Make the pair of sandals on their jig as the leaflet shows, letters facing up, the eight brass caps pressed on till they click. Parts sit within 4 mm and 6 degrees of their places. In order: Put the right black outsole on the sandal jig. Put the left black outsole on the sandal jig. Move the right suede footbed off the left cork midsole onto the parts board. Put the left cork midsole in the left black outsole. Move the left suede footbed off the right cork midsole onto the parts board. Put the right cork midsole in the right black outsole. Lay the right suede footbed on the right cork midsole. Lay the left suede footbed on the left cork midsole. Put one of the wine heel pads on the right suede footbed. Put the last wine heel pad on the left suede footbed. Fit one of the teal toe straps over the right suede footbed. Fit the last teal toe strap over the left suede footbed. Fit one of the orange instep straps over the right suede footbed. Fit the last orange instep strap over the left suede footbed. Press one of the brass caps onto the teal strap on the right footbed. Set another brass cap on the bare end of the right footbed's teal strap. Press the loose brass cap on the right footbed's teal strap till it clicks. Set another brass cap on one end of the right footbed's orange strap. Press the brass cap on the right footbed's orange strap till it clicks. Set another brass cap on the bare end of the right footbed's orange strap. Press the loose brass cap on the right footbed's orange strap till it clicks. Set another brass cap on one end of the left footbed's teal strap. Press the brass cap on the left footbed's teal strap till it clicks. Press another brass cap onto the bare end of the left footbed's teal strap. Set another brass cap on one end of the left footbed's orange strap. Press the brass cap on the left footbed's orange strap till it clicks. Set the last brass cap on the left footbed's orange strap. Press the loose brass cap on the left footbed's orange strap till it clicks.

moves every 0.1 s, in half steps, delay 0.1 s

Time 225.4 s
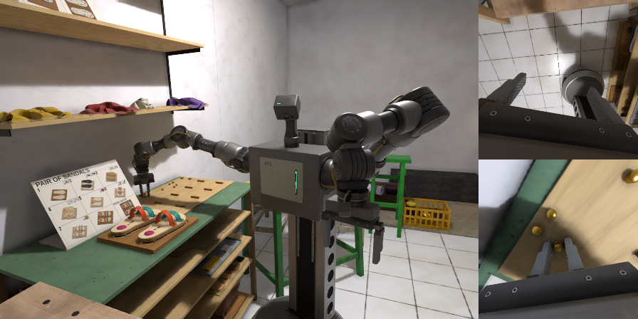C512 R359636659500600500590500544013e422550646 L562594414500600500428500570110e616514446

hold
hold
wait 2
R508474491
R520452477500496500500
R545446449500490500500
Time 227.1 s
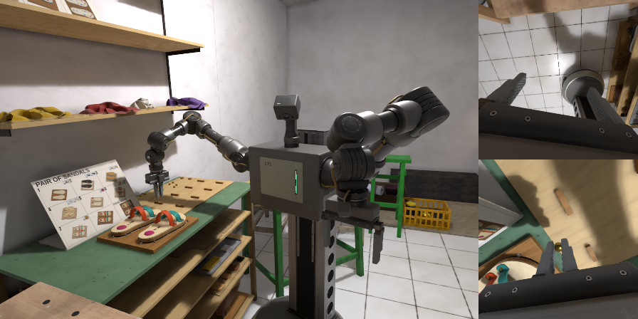C512 R395621608499600500566500575013e435531652 L562594414500600500428500570110e616514446

R548486374500476498500
R543486371498476498500
R537486368498476498500
R530488371498476498500
R524494382498478500500
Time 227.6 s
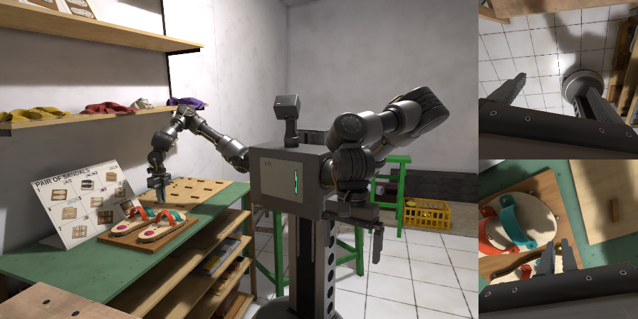C512 R405618578500600501550499587013e430521629 L562594414500600500428500570110e616514446

R516510405498484500500
R511524435498490498500
R505522468e484516473
R502510488e490514496
hold
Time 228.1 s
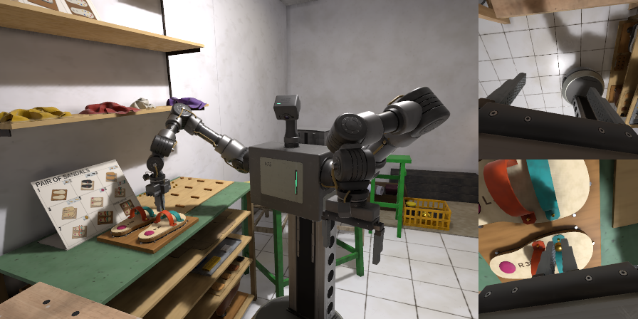C512 R408621564500600500543500590013e427522616 L562594414500600500428500570110e616514446

hold
hold
R500510498
R500518500
R500522500
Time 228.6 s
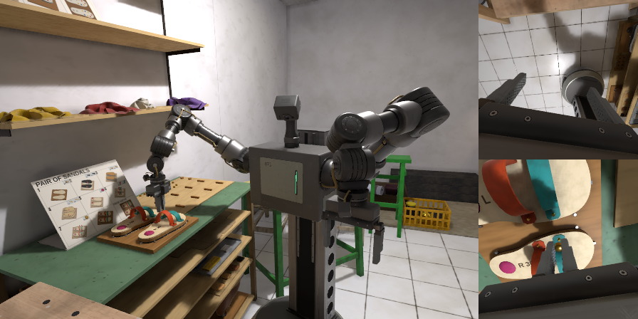C512 R408622563500600500543500590013e426523616 L562594414500600500428500570110e616514446

R502522500
R502518500
R500516500
R500516500
R500516500
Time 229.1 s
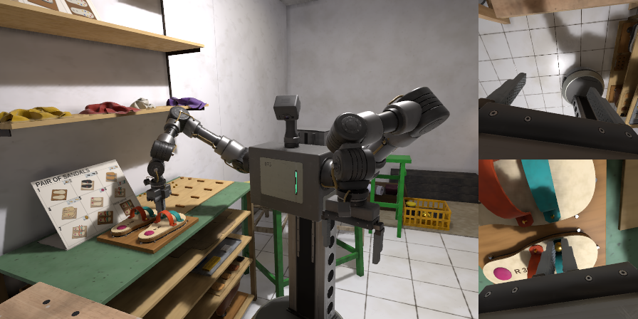C512 R408627563500600500543499590013e425525615 L562594414500600500428500570110e616514446

hold
hold
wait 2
R500500500500500500513
hold
hold
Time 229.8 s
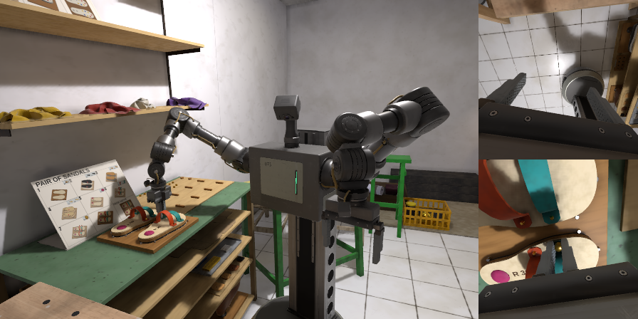C512 R408628564500600500543500590020e424525615 L562594414500600500428500570110e616514446

hold
R500498500
R498486500
R498476500
R498478500
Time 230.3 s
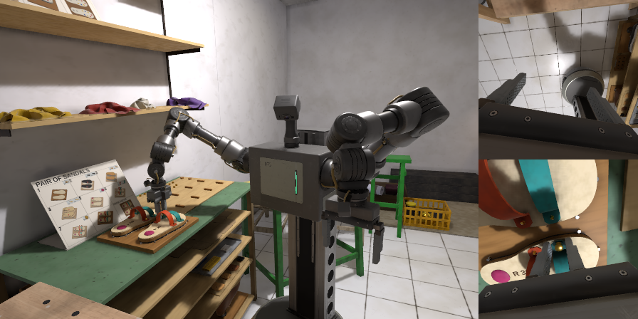C512 R408626563500600500543500590026e425524615 L562594414500600500428500570110e616514446

R500488500
R500496500
hold
R500500500500500500474
hold
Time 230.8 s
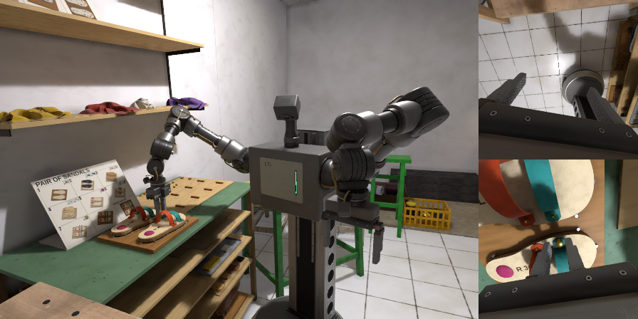C512 R408624563500600500543500590026e426523615 L562594414500600500428500570110e616514446

hold
hold
hold
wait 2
R500506500
R500512500
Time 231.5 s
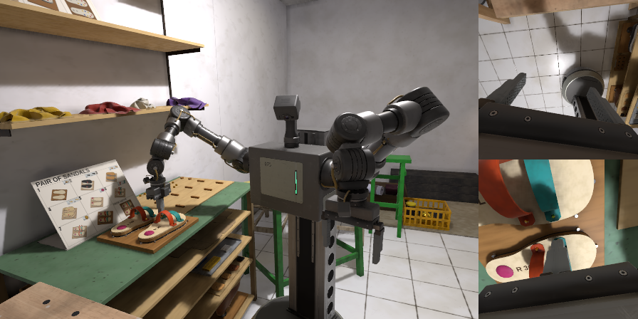C512 R408624563500600500543500590000e426524615 L562594414500600500428500570110e616514446

hold
hold
hold
R500510502
R500518502
R500526502
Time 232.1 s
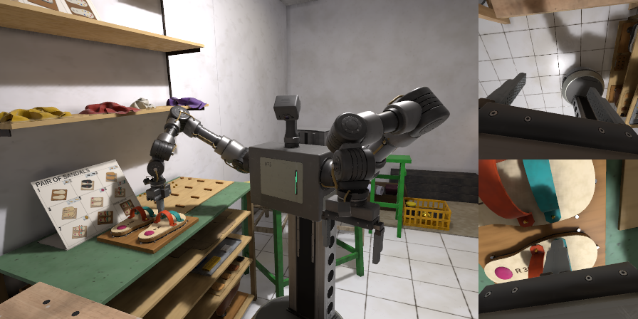C512 R408625563500600500543500590000e425524615 L562594414500600500428500570110e616514446

R500532502
R500534502
R500534502500500498500
hold
hold
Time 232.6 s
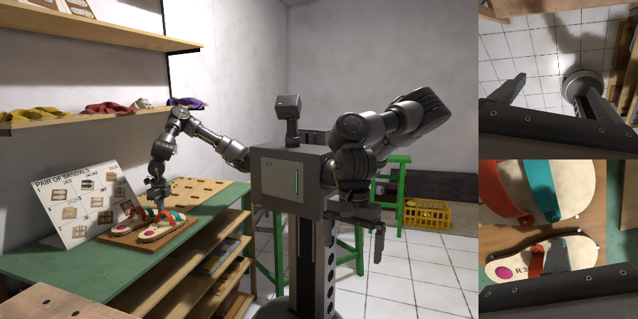C512 R408625563499600499543501590000e425525615 L563594414500600500428500570110e616514446

R500512502
R499490504
R497468516
R494450535500502500528
R485458573
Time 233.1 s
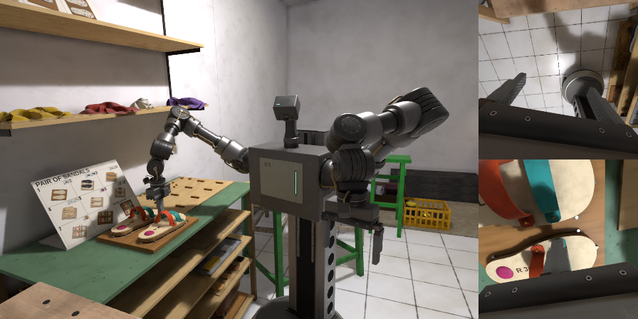C512 R407622565500600500543500590000e427522619 L562594414500600500428500570110e616514446

R478482604500504500500
R468506624
R467514632500504500500
R467514632502504500500
R471512633502506500500
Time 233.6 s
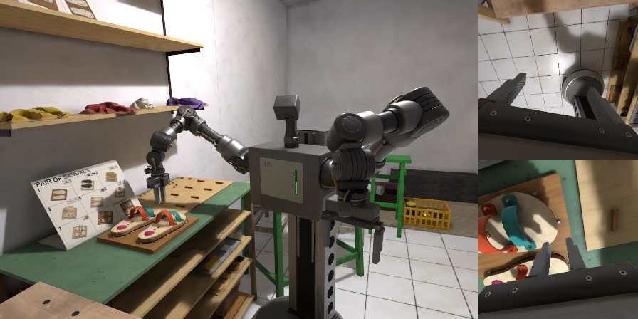C512 R400620595500600499546501589028e432528644 L562594414500600500428500570110e616514446

R469512633
R469514635502504500500e537516567
R466514636502504500500e538504553
R466512636502506500500e535502545
R469512633502506500500
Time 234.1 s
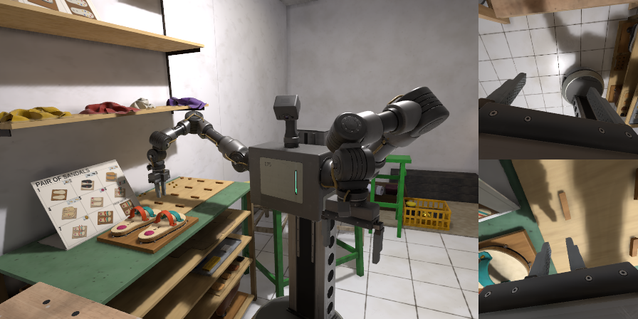C512 R392623627501600499549501587028e440533661 L562594414500600500428500570110e616514446

R469512635
R467512634502504502500
R466512636502506502500
R468512637
R469510635502504500500
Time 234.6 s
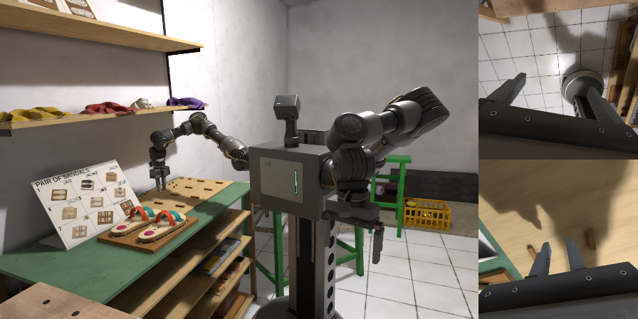C512 R385626656500600499553501585028e443536666 L562594414500600500428500570110e616514446

R468510628502504500500
R469510620502506500500
R474508601
R480504578
R488502545
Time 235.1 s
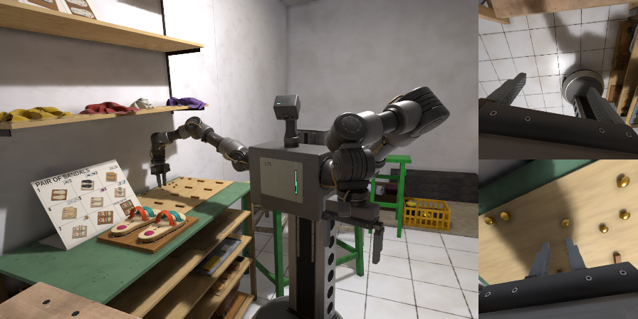C512 R378629684501600499555500583028e437543663 L562594414500600500428500570110e616514446

hold
R500498502
R500498500502502502500
hold
hold
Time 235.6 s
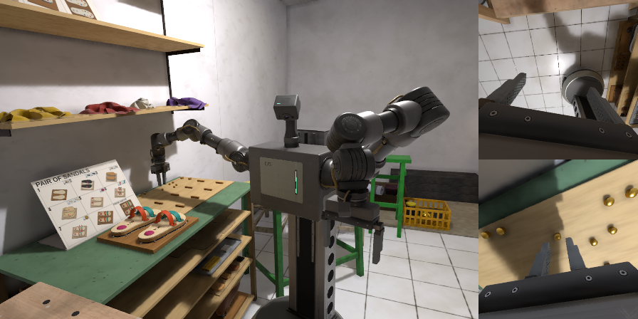C512 R377629688500600500556500583028e436544663 L562594414500600500428500570110e616514446

hold
R500516498
R500532498
R500542498
R500536500
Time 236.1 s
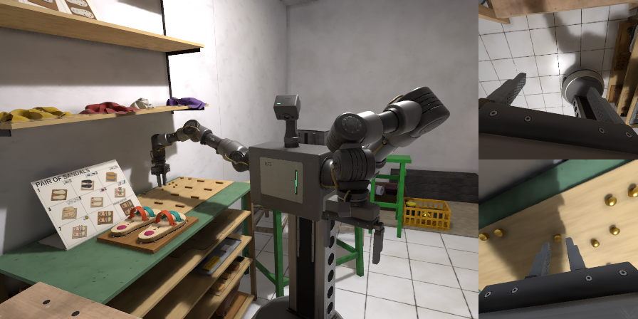C512 R377632688500600500556500583028e436547664 L562594414500600500428500570110e616514446

R500522500500498500500
hold
hold
R500498500500500500472
hold
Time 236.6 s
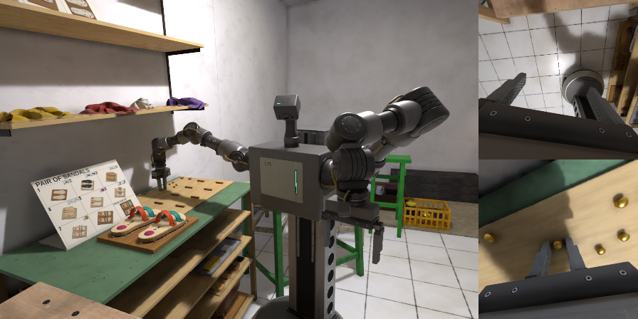C512 R377636688500600500555500583028e436548665 L562594414500600500428500570110e616514446

hold
hold
hold
hold
R504476489
R511452471
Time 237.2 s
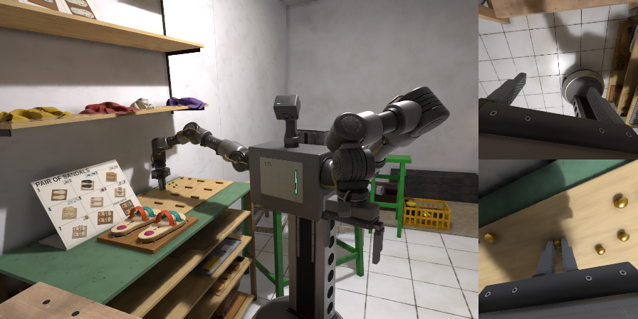C512 R377635687500600500555500583013e436547665 L562594414500600500428500570110e616514446

R525446439
R538460407500498500500
R546474386500496500500
R549482379498496498500
R549486379498496498500
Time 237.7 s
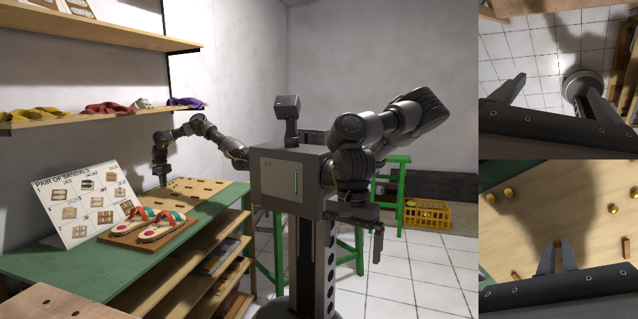C512 R386626666499600501554500584013e446536668 L562594414500600500428500570110e616514446

R550488375498496498500
R550486375498496500500
R550486375498496500500
R550486377498496500500
R550488377498496498500
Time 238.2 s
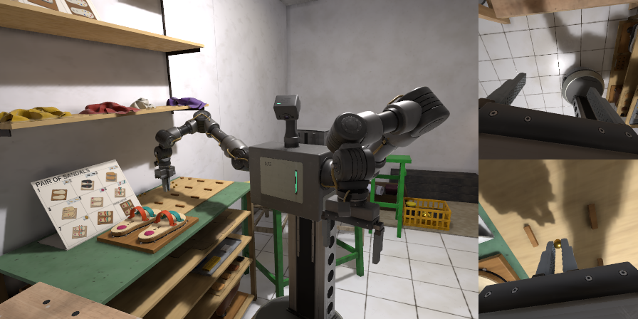C512 R398622636499600500551500586013e447533668 L562594414500600500428500570110e616514446

R550486375498496498500
R550486375498496498500e465484453
R550488375498496498500
R550488375498496498500
R550488375
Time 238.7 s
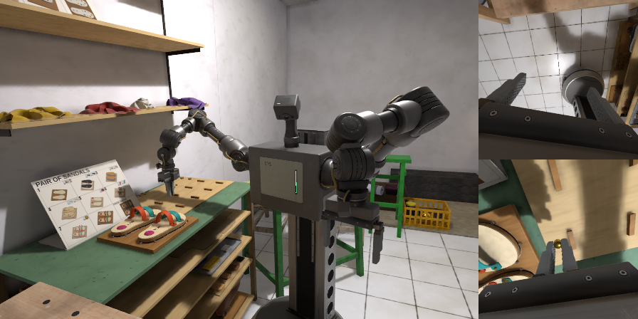C512 R410619606500600501548500588013e439528656 L562594414500600500428500570110e616514446

R550486375498496500500
R550486373
R551486371498496498500
R551488371498496498500
R550490373498496498500e479480387
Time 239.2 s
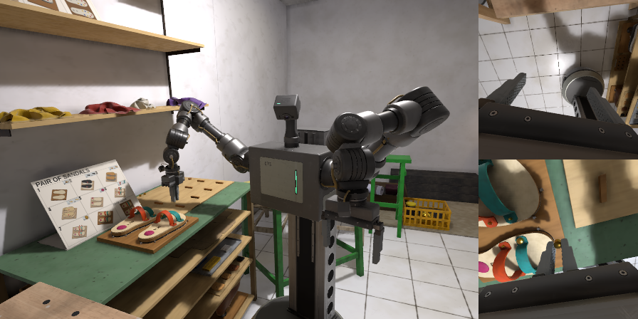C512 R422615576499600501545499589013e434516630 L562594414500600500428500570110e616514446

R549498379498496498500e467508399
R543506390e459530410
R532524420498498498500e457542430
R519538450e461546453
R510532477
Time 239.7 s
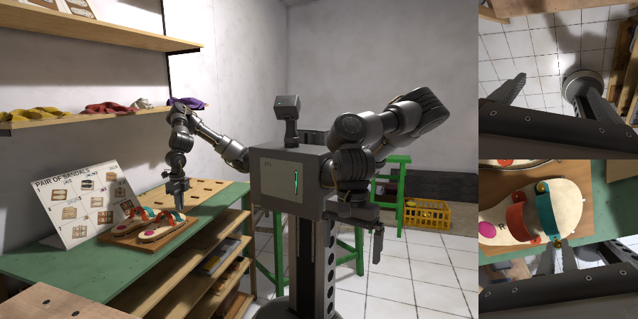C512 R432619553500600501543499590013e426522609 L562594414500600500428500570110e616514446

hold
R500502500498500500500
R500498500
hold
R500500500
